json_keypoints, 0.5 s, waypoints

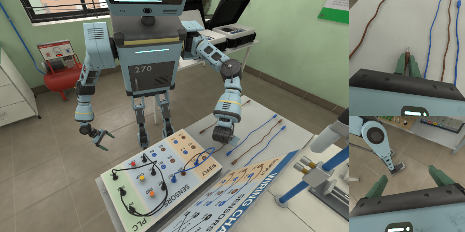R 74 -374 481, 27 63 -73, 90 -44 -5, 110. L 519 330 836, -34 63 -70, 88 48 0, 11. Base. Camera 952 -153 1512, -69 24 -69, 31 95 3
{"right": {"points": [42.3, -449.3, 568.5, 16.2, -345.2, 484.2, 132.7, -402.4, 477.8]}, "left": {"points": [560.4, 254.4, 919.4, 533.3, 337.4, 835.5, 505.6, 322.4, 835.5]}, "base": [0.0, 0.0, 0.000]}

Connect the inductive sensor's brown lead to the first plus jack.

{"right": {"points": [42.8, -449.2, 568.8, 16.6, -345.1, 484.5, 133.2, -402.3, 478.0]}, "left": {"points": [553.2, 249.2, 977.1, 533.1, 322.0, 883.3, 515.8, 311.9, 881.4]}, "base": [0.0, 0.1, 0.000]}
